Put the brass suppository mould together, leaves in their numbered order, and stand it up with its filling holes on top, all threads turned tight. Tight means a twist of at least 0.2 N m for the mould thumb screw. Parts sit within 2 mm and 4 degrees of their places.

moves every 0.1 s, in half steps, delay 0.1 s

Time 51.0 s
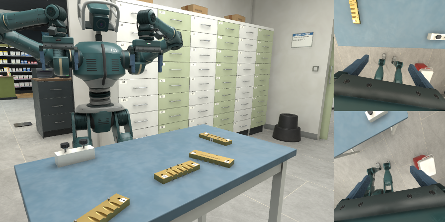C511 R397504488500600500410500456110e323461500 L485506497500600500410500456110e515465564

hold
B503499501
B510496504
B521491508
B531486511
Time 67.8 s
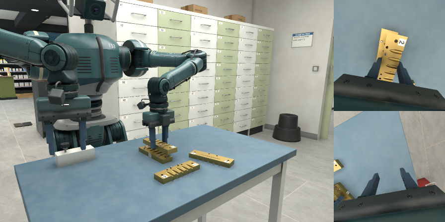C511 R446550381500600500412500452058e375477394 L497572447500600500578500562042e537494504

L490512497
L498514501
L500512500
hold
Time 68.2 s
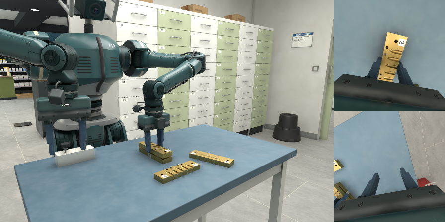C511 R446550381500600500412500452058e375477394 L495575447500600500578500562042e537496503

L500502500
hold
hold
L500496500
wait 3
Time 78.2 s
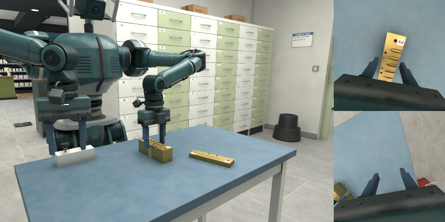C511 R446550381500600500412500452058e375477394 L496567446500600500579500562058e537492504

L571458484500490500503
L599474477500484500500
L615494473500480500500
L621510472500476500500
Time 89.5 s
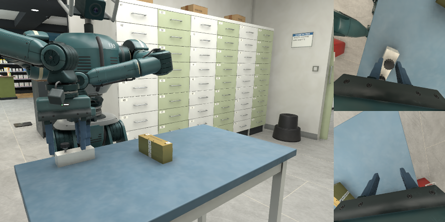C511 R446550381500600500412500452058e375477394 L435566438500600500574500433031e500495470

hold
hold
L500496500
L500482500
L500464500
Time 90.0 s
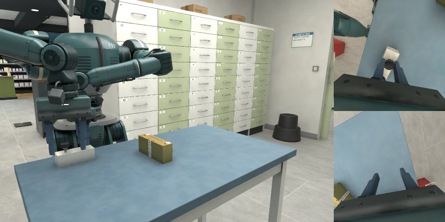C511 R446550381500600500412500452058e375477394 L435566438500600500574500433024e500495470

L500444500
L504432501500496500500
L527432501500478500500
L554442500500454500500
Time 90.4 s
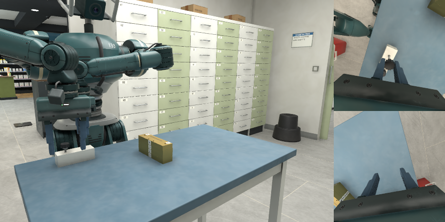C511 R446550381500600500412500452058e375477394 L436553438500600500576500435024e503488471

L577466500500428500500
L585486500500408500500
L581498499500398500500
L577500500500396500500
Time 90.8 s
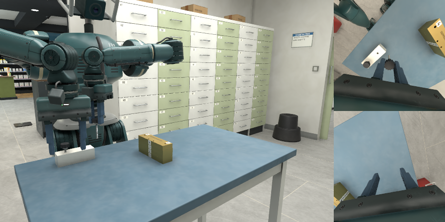C511 R446550381500600500412500452058e375477394 L451547438500600500599500485024e515485479

L572500501500396500500
L570500500500396500500
L566500499500398500500
L566500499501396498500
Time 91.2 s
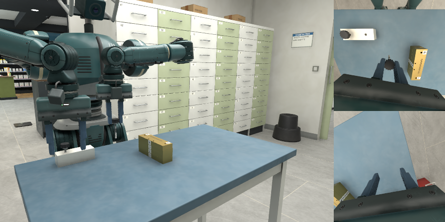C511 R446550381500600500412500452058e375477394 L466547438499600500582500557024e524485487

L568498500501394498500
L570498500500396500500
L570500500500398500500
L575500499501398498500
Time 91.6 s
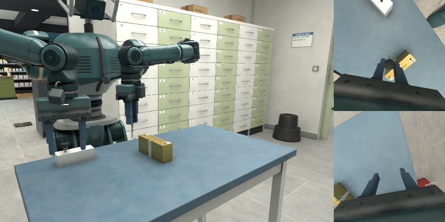C511 R446550381500600500412500452058e375477394 L481547438500600500520500598024e531484494

L579500498501402498500
L583498499498410499500
L568498501498432499500
L548500500500458500500
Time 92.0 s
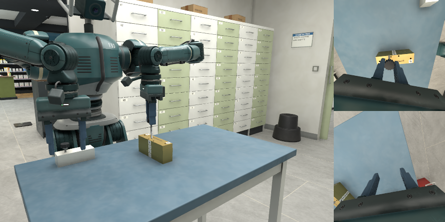C511 R446550381500600500412500452058e375477394 L497547438500600500454500589024e536484502

L525500498501478498500
L513500499500490500500
hold
hold
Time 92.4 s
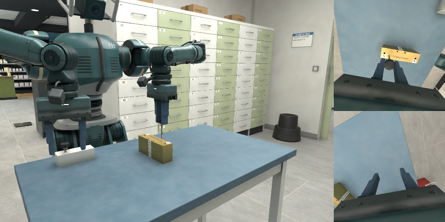C511 R446550381500600500412500452058e375477394 L502547438500600500442500581024e537485503

hold
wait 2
L507506487
L515514475
L514518479
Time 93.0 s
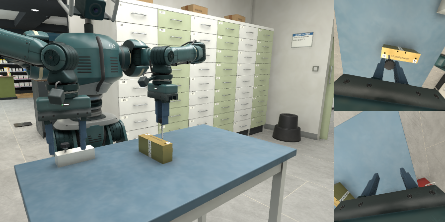C511 R446550381500600500412500452058e375477394 L503547436500600500442500581024e536485502

L507516489
L502512499
L500512500
L500508500
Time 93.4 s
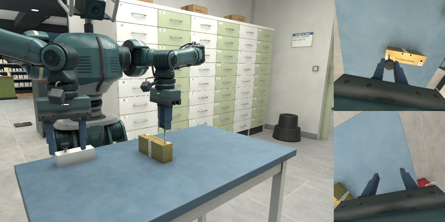C511 R446550381500600500412500452058e375477394 L505551434500600500442500581024e536487501

hold
hold
L500518500
L500536500
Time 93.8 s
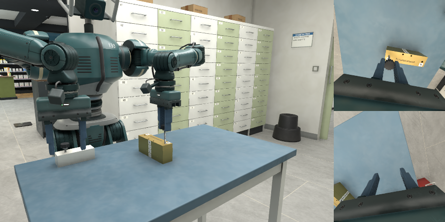C511 R446550381500600500412500452058e375477394 L505552434500600500442500581024e535488501

L502546499
L502542499e497514495
L500532500
L500520500498506499500
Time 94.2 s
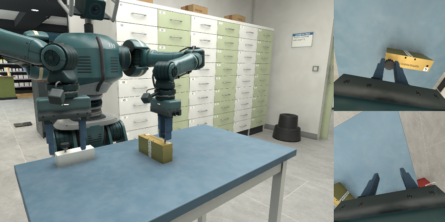C511 R446550381500600500412500452058e375477394 L505561434500600501442499581024e535491500

L500510500500544500500
L500504500500584500500
L498502499500604500500
L498502499501608498500
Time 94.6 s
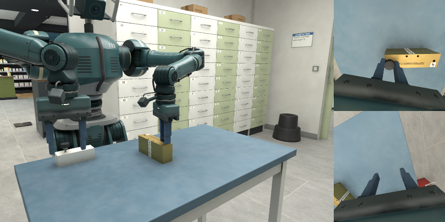C511 R446550381500600500412500452058e375477394 L505562434500600500478500597024e535492500

L499502498500610500500
L499502498502612501500
L499502498500610500500
L499502498500610500500e500494500
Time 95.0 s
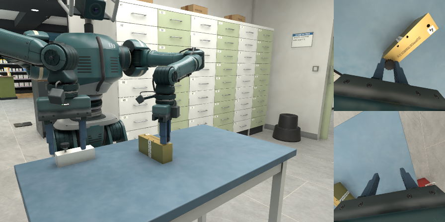C511 R446550381500600500412500452058e375477394 L505562434500600500554500584024e535492500

L499502498500610500500
L499502498500608500500
L499502498500608500500
L499502498501610498500
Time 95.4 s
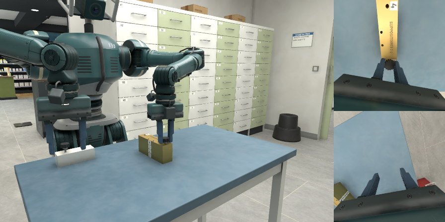C511 R446550381500600500412500452058e375477394 L505562434500600500598500521024e535492500

L499502498501610498500
L497502497501610498500
L497502497500610500500
L497502497500610500500
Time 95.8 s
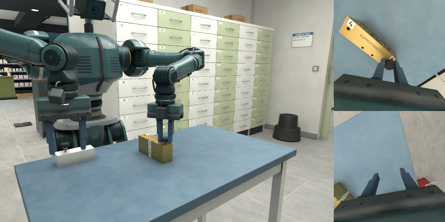C511 R446550381500600500412500452058e375477394 L505562434500600500583500445024e535492500

L497502497500610500500e499494498
L496502499502610501500
L496502499502610501500
L496502499500610500500
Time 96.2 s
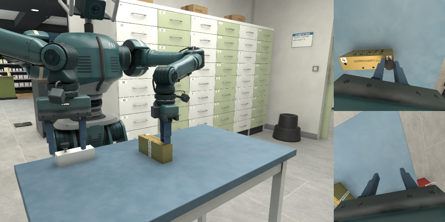C511 R446550381500600500412500452058e375476394 L505562434500600500519500402024e535491500

L496502499500610500500
L496502499502610501500
L496502499502612501500
L496502499502612501500
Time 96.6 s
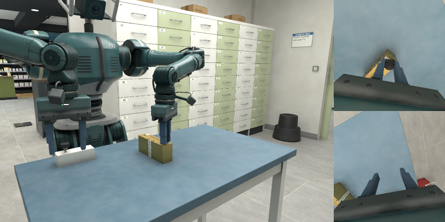C511 R446550381500600500412500452058e375477394 L505562434500600500453500412024e535491500

L498502499502610501500
L498502499502610501500e499496498
L498502499501610498500
L498502499501602498500
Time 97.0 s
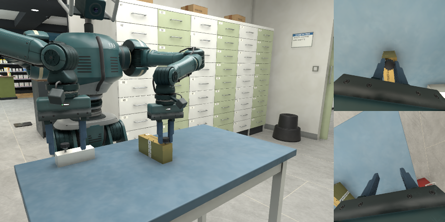C511 R446550381500600500412500452058e375477394 L505562434500600500404500473024e535491500

L498502499500568500500
R500500500
hold
hold
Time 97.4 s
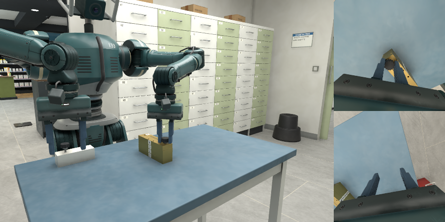C511 R446550381500600500412500452058e375477394 L505562434500600500402500521024e535491500

L500500500
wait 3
L498502499500488500511
L498502499500472500500
L498502499500440500500
L500500500500410500500
